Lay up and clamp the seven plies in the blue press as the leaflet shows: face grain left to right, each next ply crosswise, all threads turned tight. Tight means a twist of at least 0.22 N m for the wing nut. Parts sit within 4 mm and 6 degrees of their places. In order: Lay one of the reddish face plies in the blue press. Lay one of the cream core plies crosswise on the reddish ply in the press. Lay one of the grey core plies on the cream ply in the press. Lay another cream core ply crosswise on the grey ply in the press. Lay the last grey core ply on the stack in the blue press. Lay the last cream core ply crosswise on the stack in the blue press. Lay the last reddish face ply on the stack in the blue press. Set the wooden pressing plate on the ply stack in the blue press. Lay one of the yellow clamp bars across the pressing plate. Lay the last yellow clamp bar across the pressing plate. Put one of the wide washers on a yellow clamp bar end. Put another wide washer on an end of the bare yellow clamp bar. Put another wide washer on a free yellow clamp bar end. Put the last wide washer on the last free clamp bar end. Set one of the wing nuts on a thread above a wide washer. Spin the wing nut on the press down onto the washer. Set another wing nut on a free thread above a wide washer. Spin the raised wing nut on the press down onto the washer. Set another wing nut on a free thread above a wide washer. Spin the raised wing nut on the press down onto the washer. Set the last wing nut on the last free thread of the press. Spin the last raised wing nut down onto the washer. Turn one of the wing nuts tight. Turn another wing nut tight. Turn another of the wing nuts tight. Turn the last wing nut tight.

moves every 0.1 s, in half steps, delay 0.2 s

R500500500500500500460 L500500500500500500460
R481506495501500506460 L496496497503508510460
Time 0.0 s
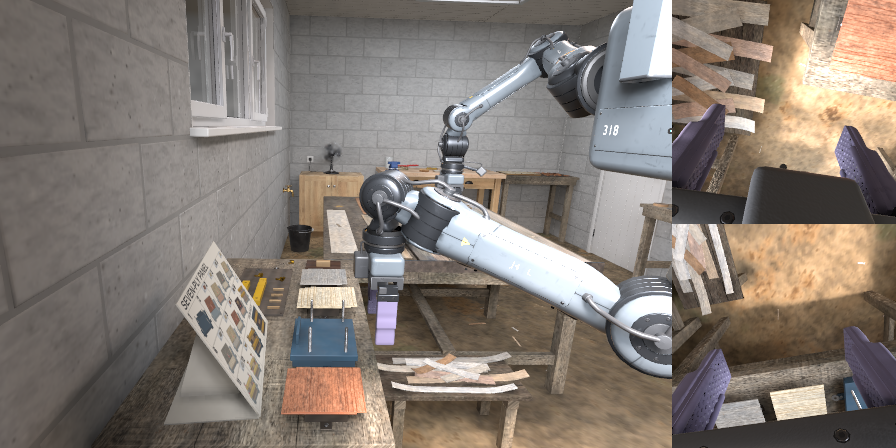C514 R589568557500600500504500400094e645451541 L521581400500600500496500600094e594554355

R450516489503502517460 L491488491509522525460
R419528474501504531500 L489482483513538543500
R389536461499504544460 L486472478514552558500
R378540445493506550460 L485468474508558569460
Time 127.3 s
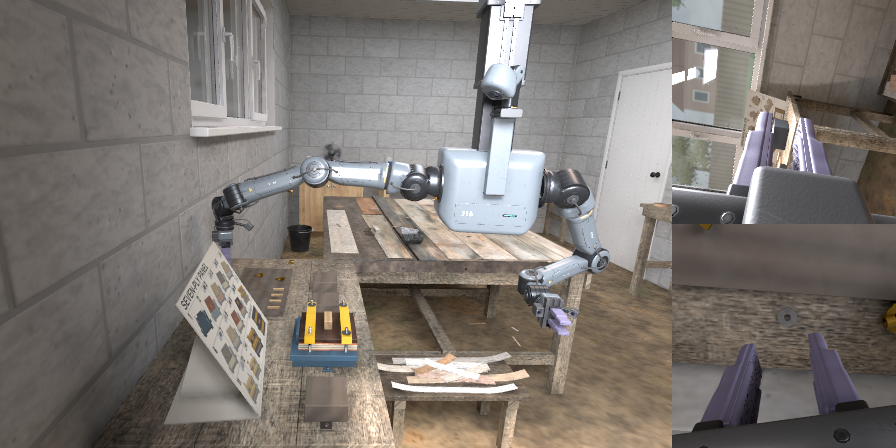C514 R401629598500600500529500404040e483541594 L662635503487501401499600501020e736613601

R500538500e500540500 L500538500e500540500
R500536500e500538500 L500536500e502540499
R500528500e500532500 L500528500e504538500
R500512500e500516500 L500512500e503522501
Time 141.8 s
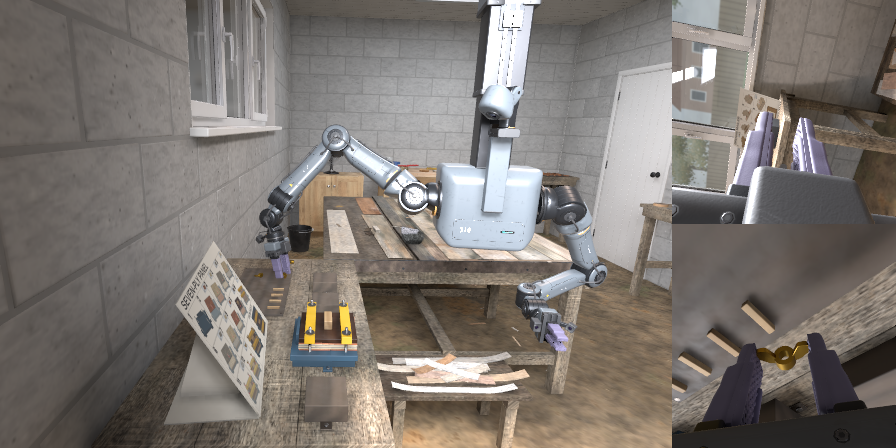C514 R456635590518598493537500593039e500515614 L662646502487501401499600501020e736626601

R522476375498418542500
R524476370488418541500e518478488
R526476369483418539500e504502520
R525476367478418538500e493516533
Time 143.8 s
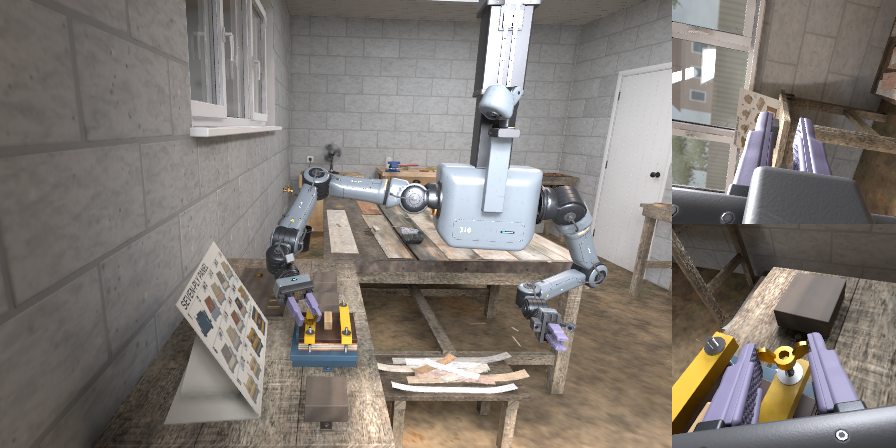C514 R487620478547546425415499447039e483550595 L662646503487501401499600501020e736626601

hold
R500502500503500501500
R500504500
R500506500
R500510500
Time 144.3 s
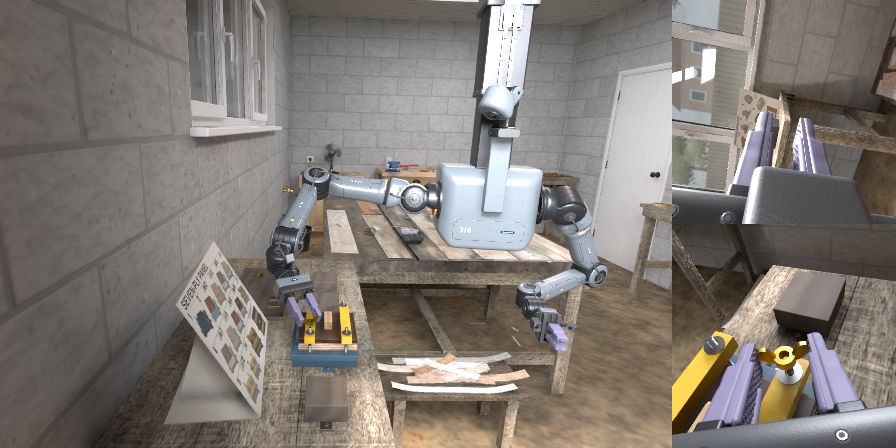C514 R487620478547547425415500447039e483550595 L662646503487501401499600501020e736626601

R500512500
R500510500
R500510500
R500510500
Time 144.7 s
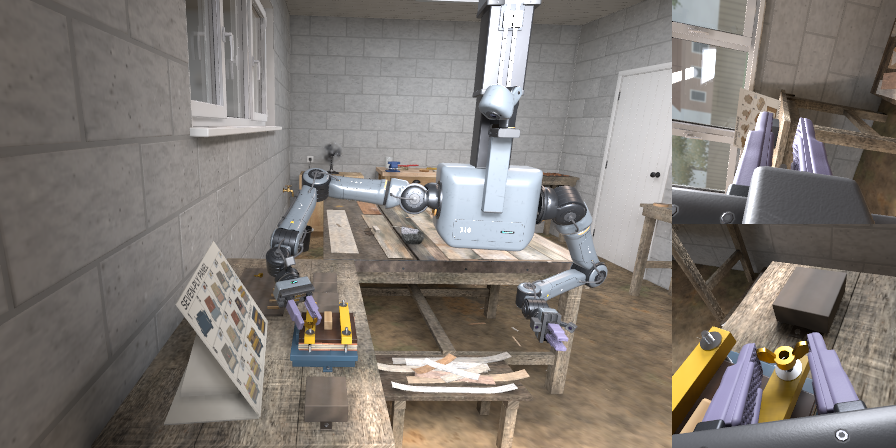C514 R487622478547547425415500447039e483552595 L662646503487501401499600501020e736626601

R500510500
hold
hold
R500504500501500502513
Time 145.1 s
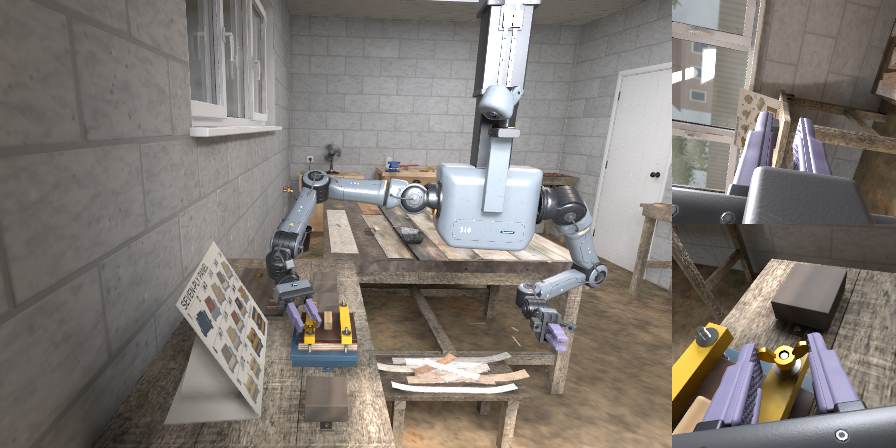C514 R487624478547547425415500447039e483553595 L662646503487501401499600501020e736626601

hold
hold
hold
R502500499500500500500
hold
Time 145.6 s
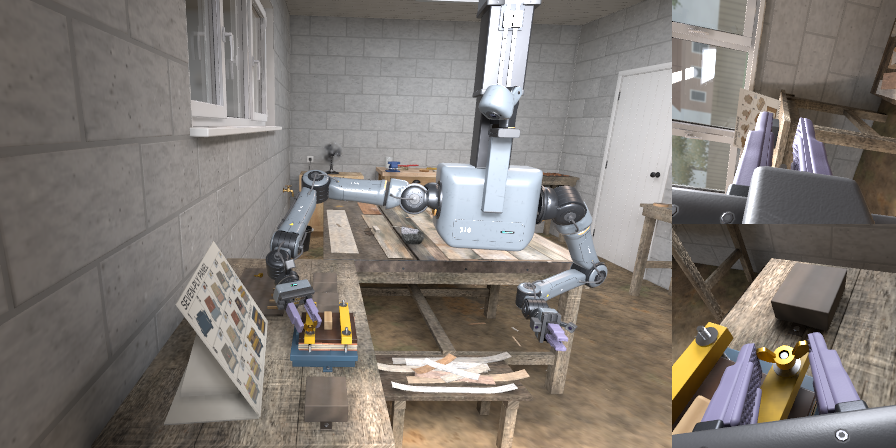C514 R487625478547548425415500447047e483553595 L662646503487501401499600501020e736626601

R500498500504500503500
R500500500515500510500
R500500500524500514500
R500498500528500517500e500490488
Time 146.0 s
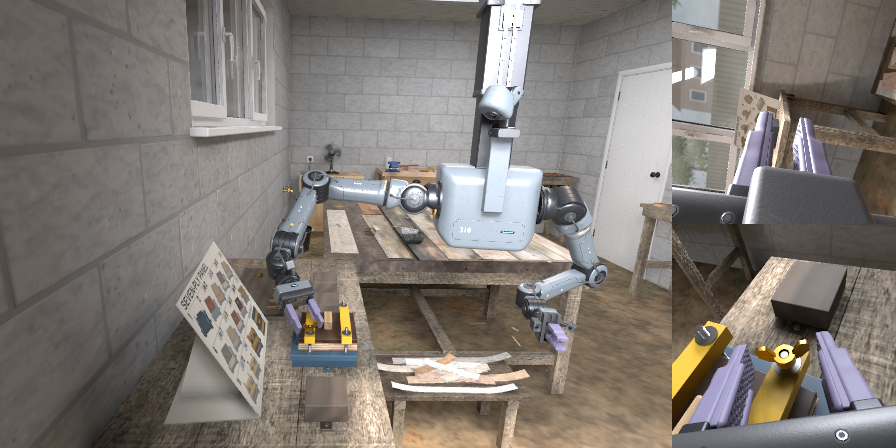C514 R487624478546549426415500447052e483553595 L662646503487501401499600501020e736626601

R498498501528500517500e500488479
R497498504529500518500e503472469
R497498504532500521500e511436450
R500498500539500524500
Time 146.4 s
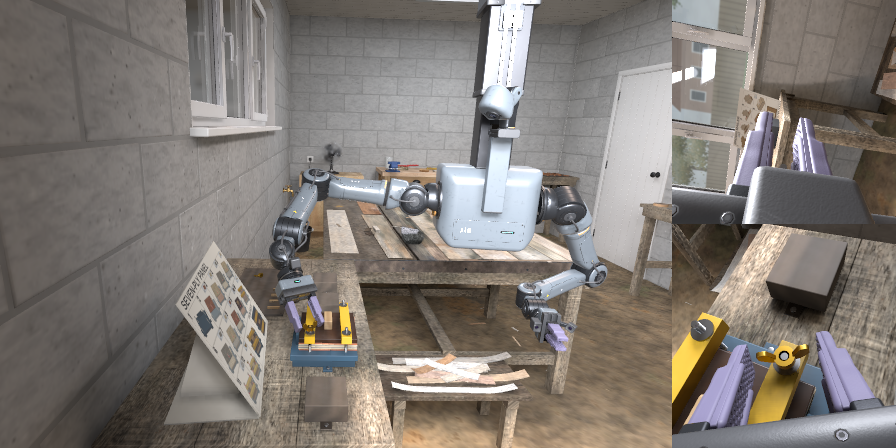C514 R487624478540567437415500447052e483551592 L662646503487501401499600501020e736626601

R503496496545500528500e537402402
R501498497549500530500e544424391
R500498500561500539500e562444360
R502496499569500542500e584464334
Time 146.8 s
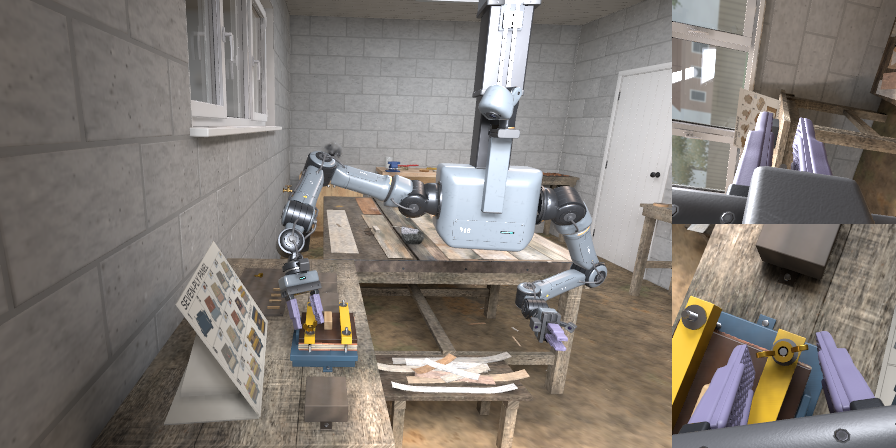C514 R487624478525588459415500447052e488534576 L662646503487501401499600501020e736627601

R516496480547500527500e569494370
R519500464e541510427
R497502463504500503500e528512455
R475500464
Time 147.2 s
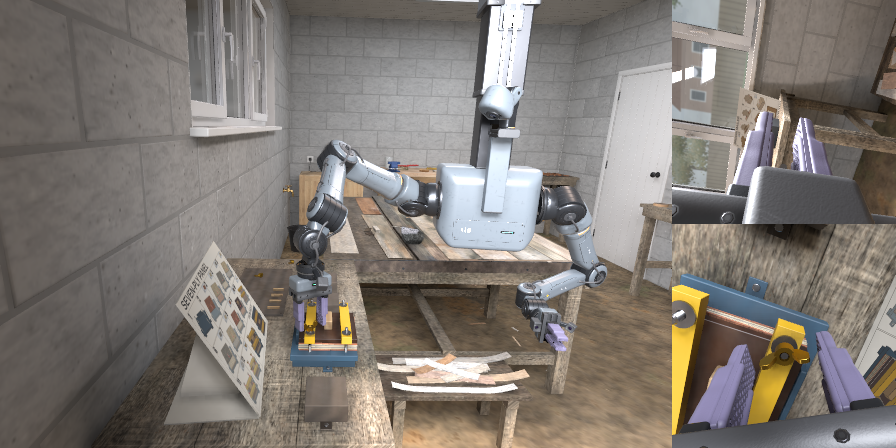C514 R488623476501600499415500447052e502526547 L662646502487501401499600501020e736627601

R458498473
R451500486
R468500495
R487500501
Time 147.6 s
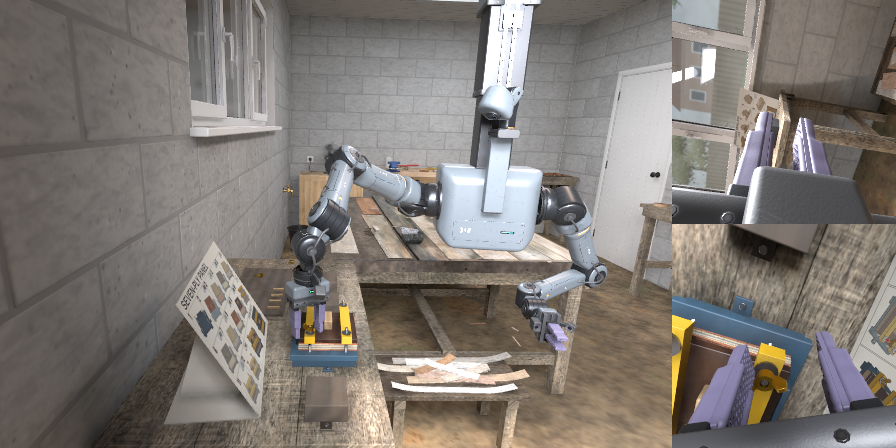C514 R485624469500600501415500447052e508529538 L662646502487501401499600501020e736627601

hold
hold
R480500518
R460500539
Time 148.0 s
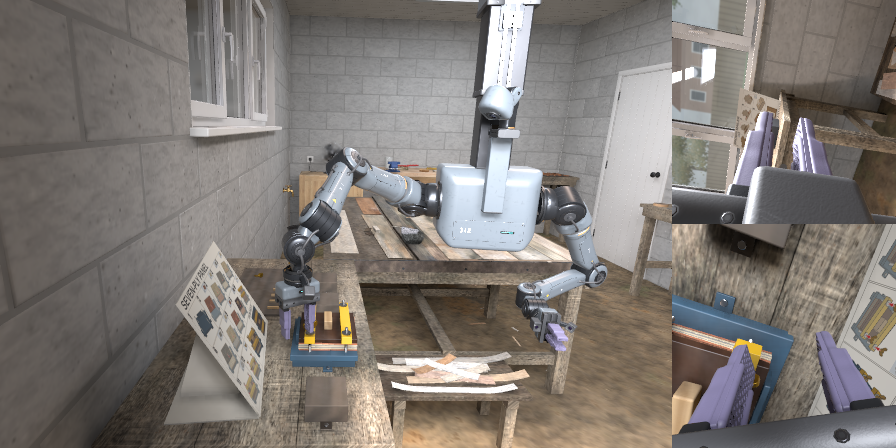C514 R480624468500600501415500447052e508531536 L662646503487501401499600501020e736627601

R467500555
R491502562
R524502544
R546502518
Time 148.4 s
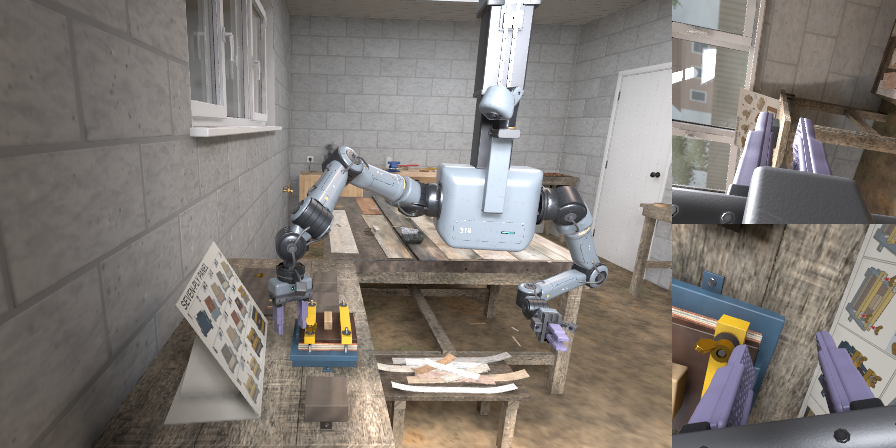C514 R475624475500600500415500447052e504529542 L662646502487501401499600501020e736627601

R556500485e503498496
R552500457
R532500439
R507500434
